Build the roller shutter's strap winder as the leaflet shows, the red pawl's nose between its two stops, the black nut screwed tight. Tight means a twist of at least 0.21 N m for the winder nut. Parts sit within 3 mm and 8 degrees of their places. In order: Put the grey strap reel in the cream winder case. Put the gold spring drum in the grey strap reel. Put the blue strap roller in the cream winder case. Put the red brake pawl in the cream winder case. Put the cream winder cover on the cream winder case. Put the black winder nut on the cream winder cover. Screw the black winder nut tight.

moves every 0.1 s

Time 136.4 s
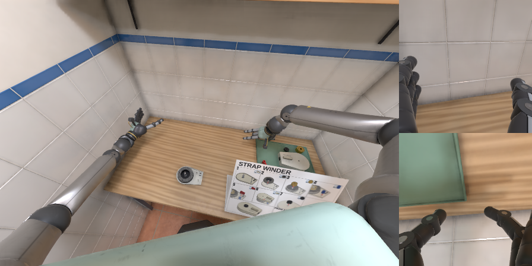C551 R595667372511593536404500528054t500463645i523598633m500534646r477598633e623563290 L424642395543498590590505457126t500576645i523426647m500426647r477426647e387615256

R551501492501511500500e511495485
R550501492501511500500
R551501492500511500500i500504496r500504496
R551501492500511500500
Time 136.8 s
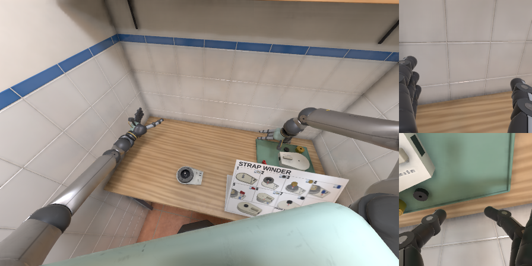C551 R618668368516593534410500544054t500463645i523598633m500534646r477598633e628561283 L424642395543498590590505457126t500576645i523426647m500426647r477426647e387615256

R549501492500511499500
R550500491500511499500
R550500492500511500500i500504496r500504496
R550500492501511500500
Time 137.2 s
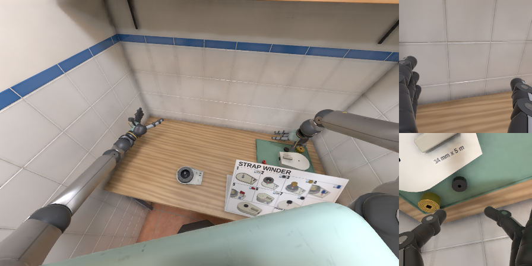C551 R640669365522593530419500559054t500463645i523598634m500534646r477598634e630561279 L424642395543498590590505457126t500576645i523426647m500426647r477426647e387615256

R545500493501510499500
R540500493500509499500
R529500495500507500500i500504496r500504496
R519500496500505500500
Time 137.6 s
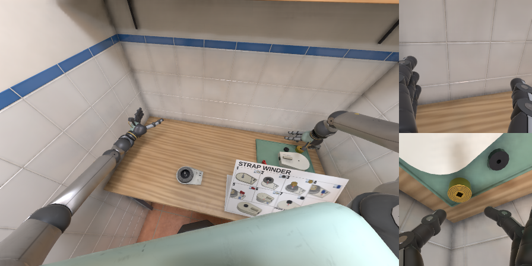C551 R658670362525593527428500569054t500463645i523597634m500534646r477597634e630562279 L424642395543498590590505457126t500576645i523426647m500426647r477426647e387615256

R509499498
hold
Ri500504497r500504497
R499498498
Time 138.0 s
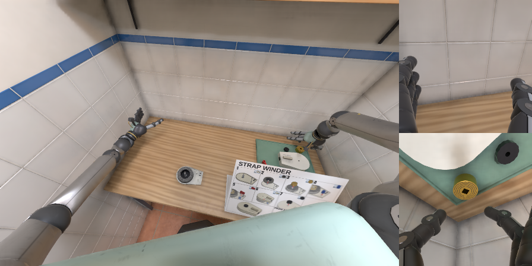C551 R660670362526593527429500570054t500463645i523597634m500534646r477597634e630563279 L424642395543498590590505457126t500576645i523426647m500426647r477426647e387615256

R499499498
R499505499i500504496r500504496
R499512500e494505510
R499518500500500499500i500504497r500504497e492508512
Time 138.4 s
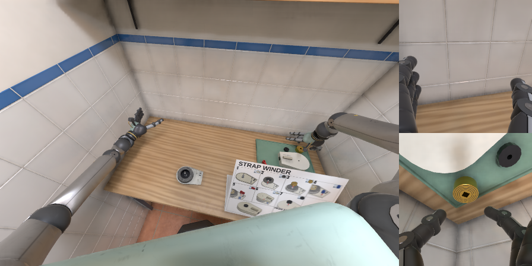C551 R660673362526593527429500570054t500463645i523599632m500534646r477599632e629564281 L424642395543498590590505457126t500576645i523426647m500426647r477426647e387615256

R499520500i500502498r500502498e491510513
R499519499i500504497r500504497
R499515499
R499508498i500501499r500501499
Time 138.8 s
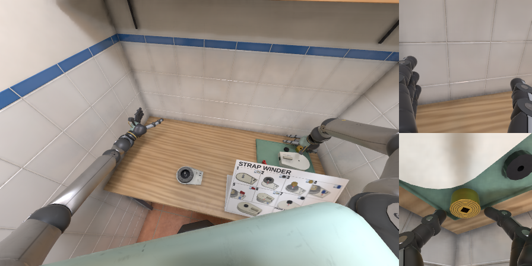C551 R660682362527593526429500571054t500463645i523603629m500534646r477603629e626568285 L424642395543498590590505457126t500576645i523426647m500426647r477426647e387615256

hold
Ri500501499r500501499
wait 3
R499498499
R498498499
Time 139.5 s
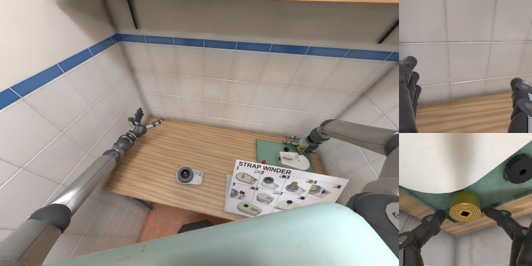C551 R660682362527593527429500570054t500463645i523601631m500534647r477601631e626568285 L424642395543498590590505457126t500576645i523426647m500426647r477426647e387615256

hold
hold
hold
R500499499t500501500m500499500
R501500498t500505499i500500499m500492499r500500499
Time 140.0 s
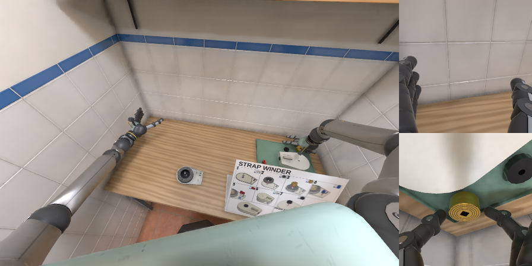C551 R660682363527593527429500571053t500464645i523601631m500534646r477601631e626568285 L424642395543498590590505457126t500576645i523426647m500426647r477426647e387615256

Rt500501500i500502498m500499500r500502498
Rt500504500i500502498m500497500r500502498
Rt500505500m500496500
hold
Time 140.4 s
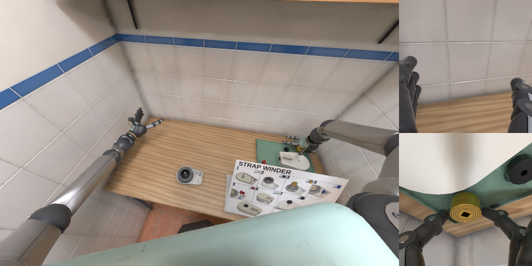C551 R660683362527593527429500570044t500468645i523600632m500529646r477600632e626568285 L424642395543498590590505457126t500576645i523426647m500426647r477426647e387615256

Rt500505500m500499500
Rt500503499m500496499
Rt500509498i500500499m500485496r500500499
Rt500515496i500497502m500475492r500497502
Rt500517495i500495504m500474491r500495504
R499497499t500518495i500495504m500474491r500495504
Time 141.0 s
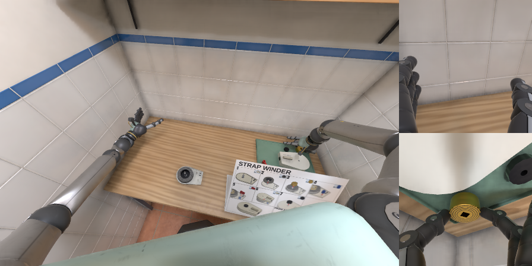C551 R660683362527593527429500570040t500470645i523594637m500527646r477594637e625568285 L424642395543498590590505457126t500576645i523426647m500426647r477426647e387615256

R499491499i500497502r500497502
R498483499i500498502r500498502
R495474498i500498501r500498501
R489468499500499500500
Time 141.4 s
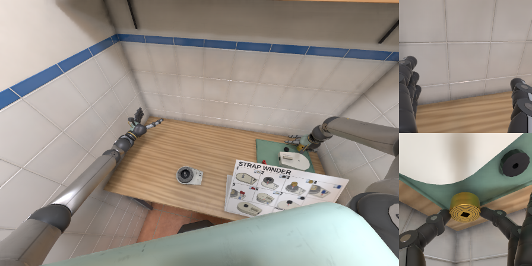C551 R659676362527593527429500570040t500470645i523590639m500527646r477590639e628565282 L424642395543498590590505457126t500576645i523426647m500426647r477426647e387615256

R479470498500497500500
R468476498500495500500
R458486498500493500500
R449492498500492500500
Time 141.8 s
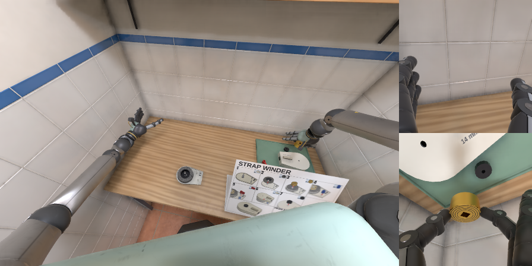C551 R647666362525592529424500565040t500470645i523585643m500527646r477585643e631560277 L424642395543497590590505457126t500576645i523426647m500426647r477426647e387615256

R445495498500492500500
R446496498500492500500
R445496498500491501500e495499510
R447496497500491501500e494498512
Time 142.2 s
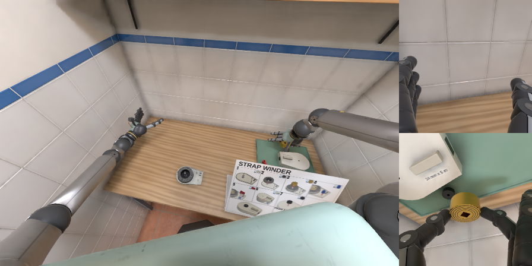C551 R623665362521592532416500555040t500470645i523585643m500527646r477585643e631560278 L424642395543498590590505457126t500576645i523426647m500426647r477426647e387615256

R446495498500491500500
R447496498500492500500
R446496498500492500500
R447496498500492500500
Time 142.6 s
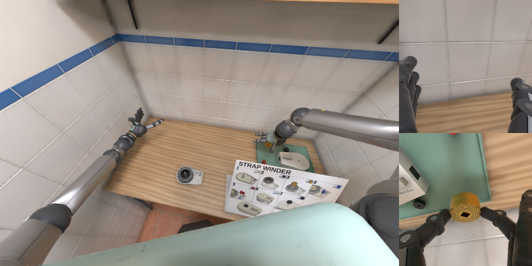C551 R599664362517592534410500544040t500470645i523585643m500527646r477585643e627561284 L424642395543498590590505457126t500576645i523426647m500426647r477426647e387615256

R447496498500491500500
R446495498500491500500e482504525
R446495499500492501500e479502527
R446495499500491501500e477502527
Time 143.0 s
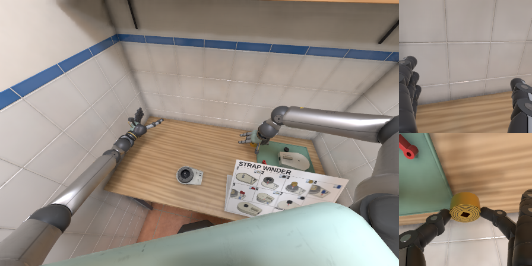C551 R575662362512592536405500532040t500470645i523585643m500527646r477585643e621562294 L424642395543498590590505457126t500576645i523426647m500426647r477426647e387615256

R446496498500491500500e474504528
R446496498500492500500e470504529
R447496498500492500500
R447496497500491500500
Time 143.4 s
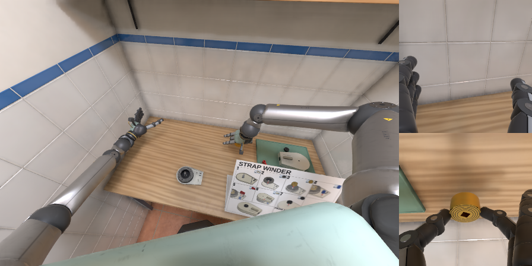C551 R552661361507592537402500519040t500470645i523585643m500527646r477585643e609564306 L424642395543498590590505457126t500576645i523426647m500426647r477426647e387615256

R448497495500491500500
R449497493500492500500
R451498489500492500500e466504520
R451500484500491500500e464502519
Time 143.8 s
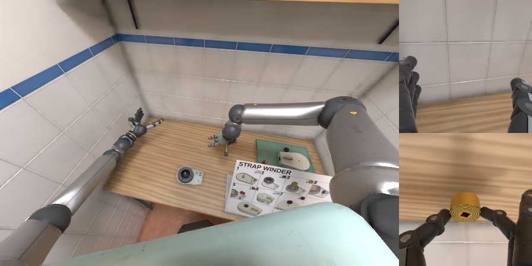C551 R529660358502593538400500506040t500470645i523585643m500527646r477585643e595566316 L424642394543497590590505457126t500576645i523426647m500426647r477426647e387615256

R455501480500491500500
R455501476500491500500
R456503472500492500500
R458504469500492500500
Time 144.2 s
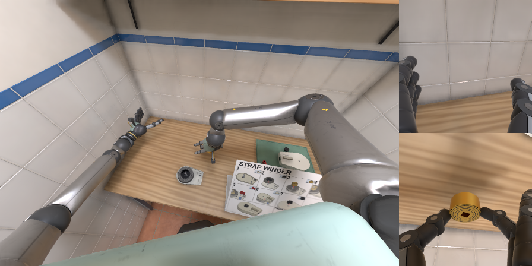C551 R509662349498593538400500493040t500470645i523585643m500527646r477585643e580569322 L424642394543497590590505457126t500576645i523426647m500426647r477426647e387615256

R459505466500491500500e462508508
R460504467500492501500e456497508
R460504467500492500500e454497507
R460505467500492500500e454499504
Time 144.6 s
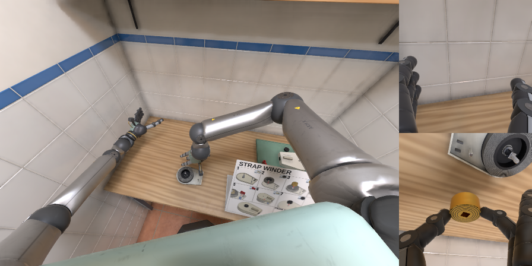C551 R490664335493593537402500480040t500470645i523585643m500527646r477585643e562570326 L424642394543497590590505457126t500576645i523426647m500426647r477426647e388615256

R463506469500492500500e455496502
R469506474500493500500e462499499
R479508482500495501500e478506497
R488509487500496501500
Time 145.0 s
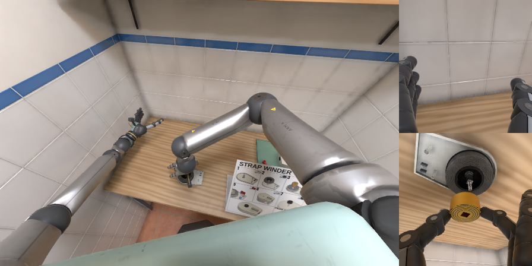C551 R476668324489593536405500470040t500470645i523585643m500527646r477585643e546570326 L424642395543497590590505457126t500576645i523426647m500426647r477426647e388615256

R496506494
hold
R501499499
hold
hold
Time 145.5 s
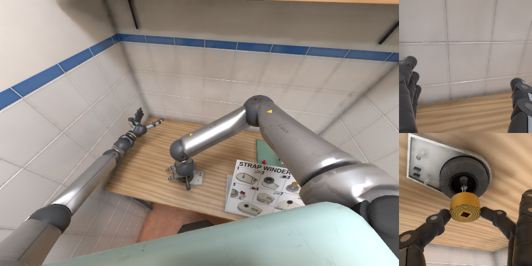C551 R474669322488593536405500469040t500470645i523585643m500527646r477585643e544572325 L424642395543497590590505457126t500576645i523426647m500426647r477426647e388615256

hold
R502499499
R503499499
hold
hold
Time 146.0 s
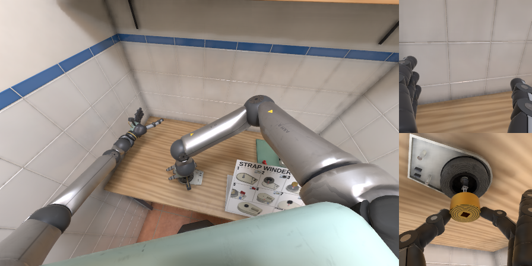C551 R475669322488593536405500469040t500470645i523585643m500527646r477585643e544572325 L424642395543497590590505457126t500576645i523426647m500426647r477426647e388615256

hold
R501504498500500499500
R501508497
R501510498
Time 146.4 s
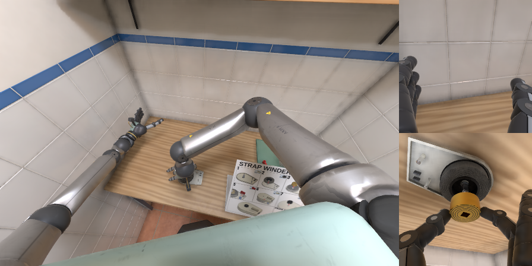C551 R475672322489593536405501469040t500470645i523585643m500527646r477585643e544573325 L424642395543497590590505457126t500576645i523426647m500426647r477426647e388615256

R501510499
R502510499
R501509499500499500500
R501509499
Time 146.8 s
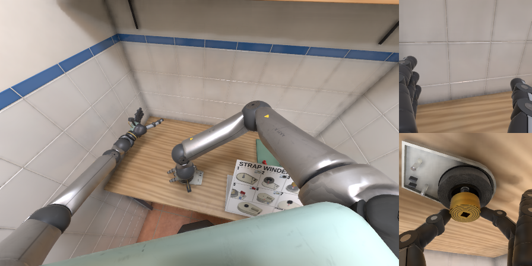C551 R475677322489593536405501468040t500470645i523585643m500527646r477585643e544576324 L424642395543497590590505457126t500576645i523426647m500426647r477426647e388615256

R501510499
R501510498
R501509499
R501505499
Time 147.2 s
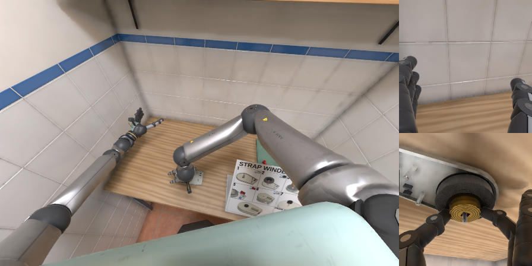C551 R475682322489593536405501468040t500470645i523585643m500527646r477585643e544579323 L424642395543497590590505457126t500576645i523426647m500426647r477426647e388615256

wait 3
R501500499t500509498i500502499m500487497r500502499
R501501499t500501500i500501500m500499500r500501500
Rt500499500m500501500
R501500499
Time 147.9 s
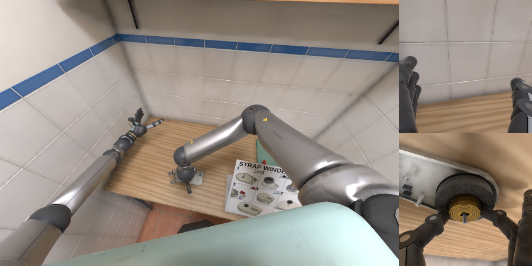C551 R475682322489593536405501468042t500468645i523585643m500528646r477585643e544579323 L424642395543497590590505457126t500576645i523426647m500426647r477426647e388615256

R501499499t500500499i500499500m500501500r500499500
R501497499i500501500m500501500r500501500
R501491499t500496500i500502499m500505500r500502499
R502484500t500501501i500518486m500500501r500518486e499489503
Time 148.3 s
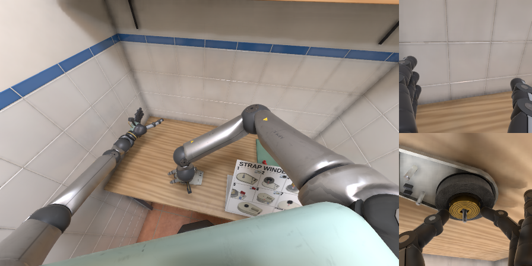C551 R475680321489593536405501468045t500468644i523586642m500530646r477586642e544578323 L424642395543497590590505457126t500576645i523426647m500426647r477426647e388615256

R504476504500502500500t500505501m500496501
R507471509500504500500t500509500m500492500
R515477523500508500500t500505500m500495500
R524486535499512500500t500505500m500495500
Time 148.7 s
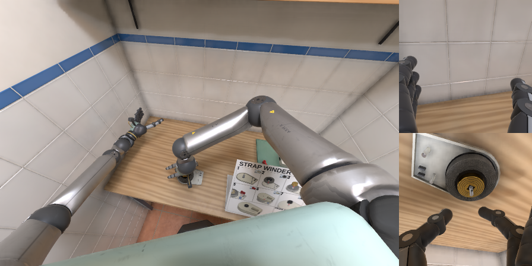C551 R478670327491593536403501474035t500473645i523597634m500525647r477597634e548571326 L424642395543497590590505457126t500576645i523426647m500426647r477426647e388615256

R529491542498514500500t500504499i500505496m500494499
R530493543498515500500t500511497i500502498m500485495r500502498e523489502
R529493543499515500500t500502500i500504496m500499500r500505496
R529493542499514500500t500505499i500502498m500494499r500504496
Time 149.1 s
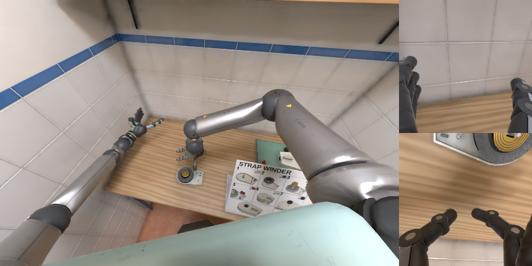C551 R491667346499594535400500496019t500480644i523598633m500516644r477597634e558567326 L424642395543497590590505457126t500576645i523426647m500426647r477426647e388615256

R529493540499514500500t500497501i500504496m500506502r500504497
R531493540500515500500i500507494r500504496
R532494532499515500500
R535496525499515500500i500504496
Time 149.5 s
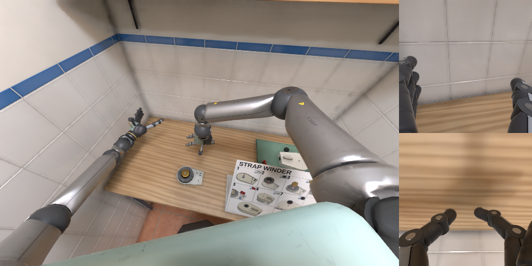C551 R504664362506594532402500518026t500478644i523601630m500520646r477601630e566565326 L424642394543497590590505457126t500576645i523426647m500426647r477426647e388615256

R537497517499515500500m500501501e517496498
R538498508499514501500e519495497
R541499499500514501500i500504497
R545501491500515501500i500504496
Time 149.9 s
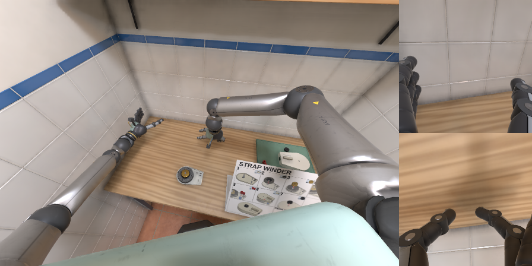C551 R522664367512595529408500539027t500477644i523600632m500522647r477603629e576563324 L424642394543497590590505457126t500576645i523426647m500426647r477426647e388615256

R546502484499515501500
R546503480499514500500i500501499
R548504477499515500500
R549503476499515501500
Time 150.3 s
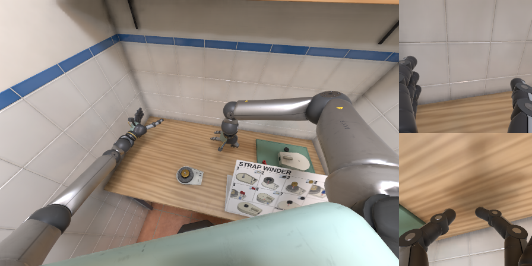C551 R542666359517595524419500559027t500477645i523603629m500522647r477603629e592565318 L424642394543497590590505457126t500576645i523426647m500426647r477426647e387615256

R547502477499514501500e535498481
R547503477499514501500e532497480
R547504477499515501500e531498478
R547503477499515501500
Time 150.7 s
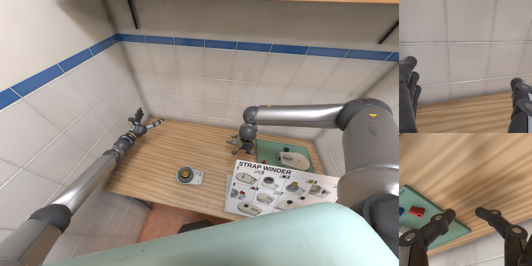C551 R563667349520596519434499575027t500477645i523603629m500522647r477603629e607563308 L424642395543497590590505457126t500576645i523426647m500426647r477426647e387615256

R548503477499515501500
R548503477499514501500
R547503477499514501500
R546503477499515501500
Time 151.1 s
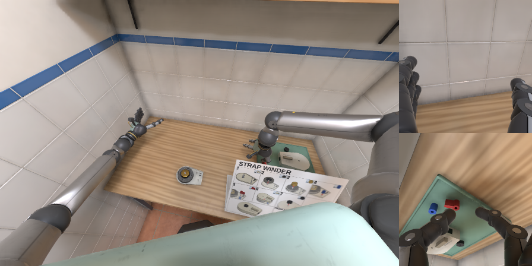C551 R584669339522597513453499588027t500477645i523603629m500522647r477603629e621562293 L424642395543497590590505457126t500576645i523426647m500426647r477426647e387615256

R543503479499514500500
R538502482499512500500
R528501487499508500500
R518501491500505500500
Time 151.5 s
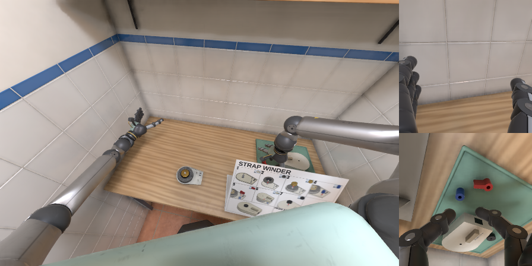C551 R601670332523597507469500595027t500477645i523603629m500522647r477603629e628561282 L424642395543498590590505457126t500576645i523426647m500426647r477426647e387615256

R509500495500503500500
hold
hold
hold
hold
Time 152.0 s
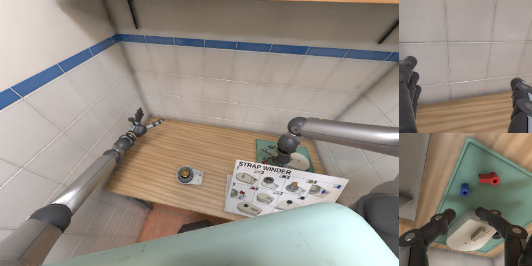C551 R603671331523597507472500596027t500477645i523603629m500522647r477603629e630561280 L424642395543498590590505457126t500576645i523426647m500426647r477426647e387615256

hold
R498499499
hold
hold
hold
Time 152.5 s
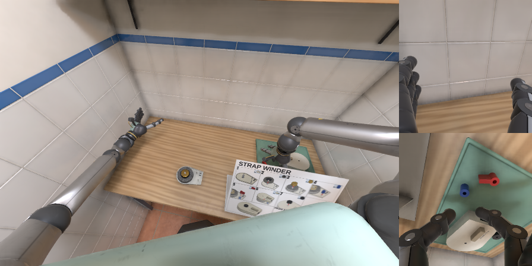C551 R603671331523597507472500596027t500477645i523603629m500522647r477603629e629561281 L424642395543498590590505457126t500576645i523426647m500426647r477426647e387615256

R499506498
R499514498
R500519499e495504509
R499522499
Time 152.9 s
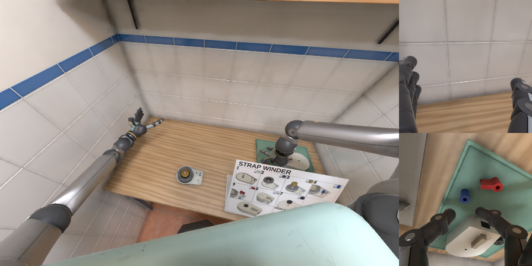C551 R603676331523597506472500596027t500477645i523603629m500522647r477603629e628562283 L424642395543498590590505457126t500576645i523426647m500426647r477426647e387615256

R499519499
R500516498
R500508499
hold
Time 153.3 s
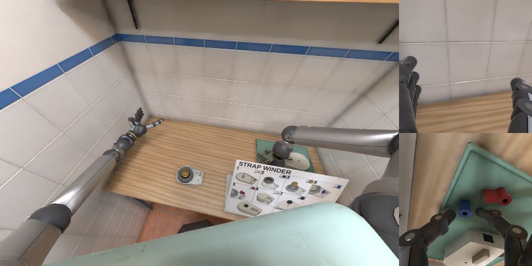C551 R603683331523597506472501596027t500477645i523603629m500522647r477603629e626565285 L424642395543498590590505457126t500576645i523426647m500426647r477426647e387615256

hold
hold
Rt500503501m500496500
Rt500504501m500494500
Rt500504500
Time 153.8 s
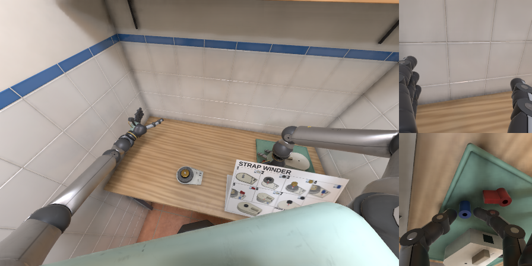C551 R603683331523597507472500596021t500479645i523603629m500518647r477603629e626565285 L424642395543498590590505457126t500576645i523426647m500426647r477426647e387615256

Rt500506500m500494500
Rt500506500m500494500
Rm500494500
Rt500503499i500499501m500495498r500499501
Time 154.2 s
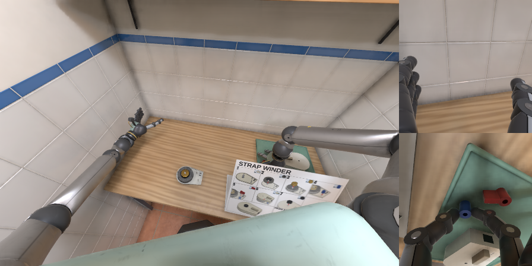C551 R603683331523597507472500596015t500483646i523603629m500515648r477603629e626565285 L424642395543498590590505457126t500576645i523426647m500426647r477426647e387615256

Rt500507497i500495504m500487494r500497503
Rt500512494i500494505m500481490r500494505
Ri500494505m500481490r500494505
R500495499t500513494i500494505m500480491r500494505
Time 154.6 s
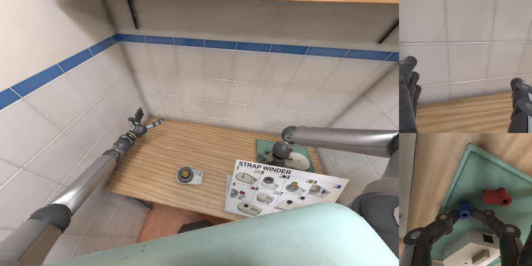C551 R603683331523597507472500596012t500484645i523597634m500513646r477597634e626565285 L424642395543498590590505457126t500576645i523426647m500426647r477426647e387615256

R500488499t500513495i500494505r500494505
R497480500i500493505r500493505
R494472500500499500500i500493504r500493505
R488470504500496500500i500496503r500493504
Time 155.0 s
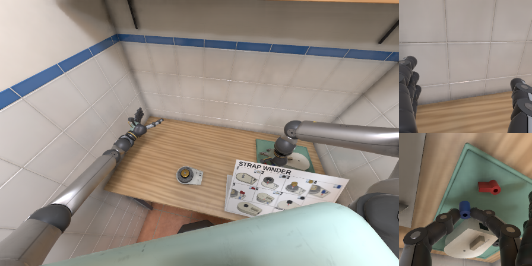C551 R601674331523597507470500595012t500484644i523588640m500513646r477590639e628562283 L424642395543497590590505457126t500576645i523426647m500426647r477426647e387615256

R479473508500492500500i500495503r500493504
R468479513500488500500i500495503
R459487516499485500500i500498501r500494503e482499528
R455493518499484500500i500498501e476501533
